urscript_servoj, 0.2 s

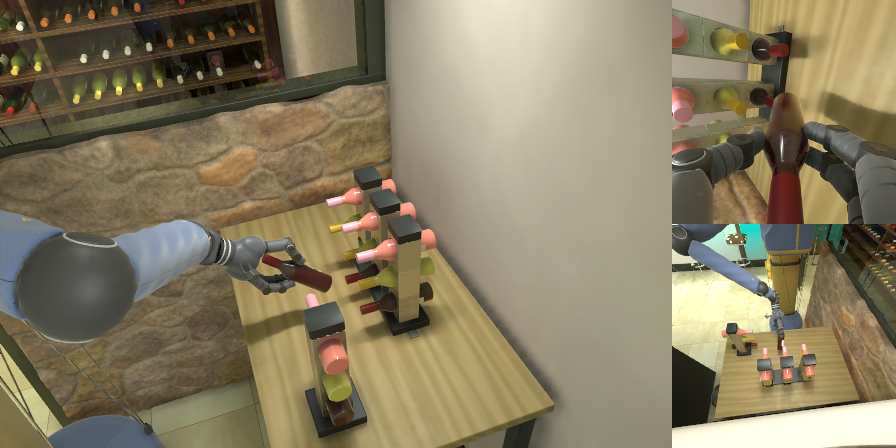R joints 83 41 -123 114 -11 -58 -59, 803 -139 166, 76 11 -64, -64 -7 -77, 38, tips 0 -30 177, 15 30 178, -15 31 178. Torso joints 924. Base. Camera 692 -1069 1010, 19 77 -61, 95 -30 -8
servoj([1.4482, 0.7191, -2.1524, 1.9971, -0.1956, -1.0111, -1.0328])
rq_move(191)
set_thumb([0.000, -0.030, 0.177])
set_index([0.015, 0.030, 0.178])
set_middle([-0.015, 0.031, 0.178])
set_torso([0.924])
set_base([0.000, 0.000, 0.0000])

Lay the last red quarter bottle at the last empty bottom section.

servoj([1.4175, 0.6590, -2.2064, 1.9681, 0.0062, -1.0823, -1.3105])
rq_move(216)
set_thumb([0.000, -0.011, 0.169])
set_index([0.015, 0.014, 0.173])
set_middle([-0.015, 0.014, 0.173])
